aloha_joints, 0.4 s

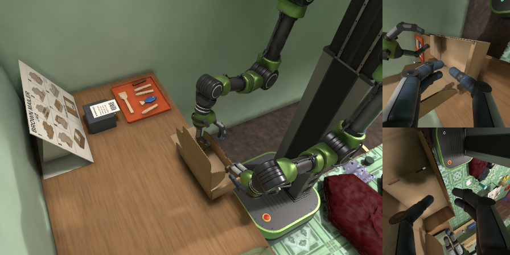R joints -13 4 111 6 -93 -149, 454 -68 106, -33 34 -88, -91 12 39, 37, tips 0 -33 146, 12 19 146, -12 23 147. L joints 3 4 106 15 -109 -85, 487 102 116, 5 -81 -58, -3 58 -81, 10, tips 0 14 145, 12 -13 147, -12 -14 147. Torso joints 652. Base. Camera 915 513 1019, -34 -56 -76, -88 46 5
[0.053, 0.066, 1.856, 0.265, -1.904, -1.476, 0.08, 0.000, 0.014, 0.145, 0.012, -0.013, 0.147, -0.012, -0.014, 0.147, -0.218, 0.070, 1.931, 0.106, -1.627, -2.604, 0.30, 0.000, -0.033, 0.146, 0.012, 0.019, 0.146, -0.012, 0.023, 0.147, 0.652, 0.000, 0.000, 0.000]

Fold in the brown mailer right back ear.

[-0.173, 0.007, 1.930, 0.120, -1.893, -1.048, 0.08, 0.000, 0.014, 0.145, 0.012, -0.014, 0.146, -0.012, -0.013, 0.147, 0.042, 0.136, 1.810, 0.180, -1.768, -2.366, 0.15, 0.000, -0.017, 0.145, 0.012, 0.017, 0.146, -0.012, 0.020, 0.146, 0.652, 0.000, 0.000, 0.000]
